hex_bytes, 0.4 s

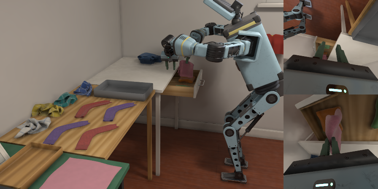R 386 621 2411, -6 91 40, -33 36 -87, 9. L 185 509 1821, 12 91 41, -96 0 28, 36. Base. Camera 1489, -1 36 93, 100 2 0

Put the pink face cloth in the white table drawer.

8428AC974814812814F3A800800800800800800ACD800800800
